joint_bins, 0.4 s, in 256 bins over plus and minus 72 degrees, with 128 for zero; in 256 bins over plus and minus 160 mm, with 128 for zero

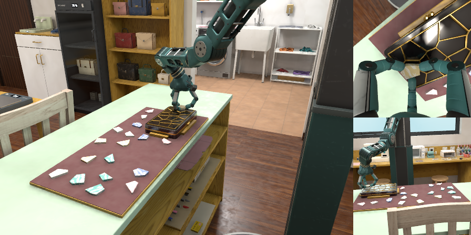R joints 25 31 52 -33 -106 -57, 438 -227 60, 0 0 -100, 87 49 0, 34, tips 0 -26 136, 22 13 136, -22 13 136. Torso joints 779. Base. Camera -40 799 506, 40 -83 -40, -90 -44 0

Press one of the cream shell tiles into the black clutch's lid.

128 129 124 128 131 130 59 128 126 129 130 130 129 126 130 130 128 128 128 128
